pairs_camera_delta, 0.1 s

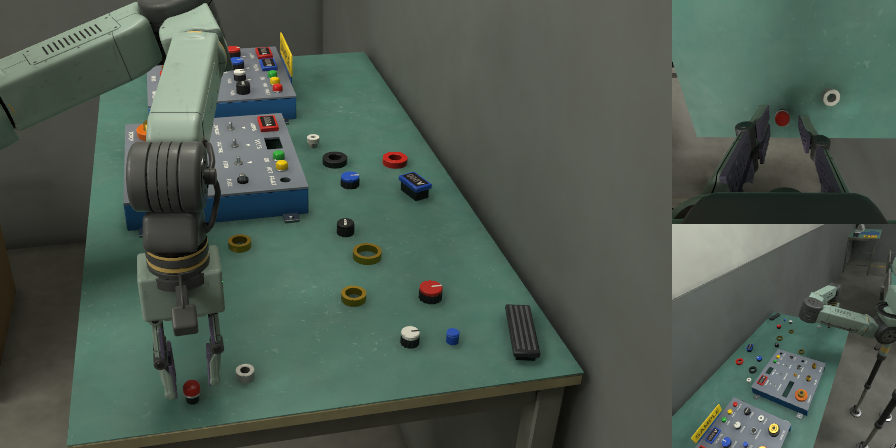R -162 164 916, 0 85 52, 98 -11 18, 35. Base. Camera 664, 1 -85 -52

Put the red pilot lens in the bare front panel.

position x=+0 y=+8 z=+4 rotation rx=-0.1 ry=+0.0 rz=+0.0 | base forward=+0 left=+0 turn_left=+0.0
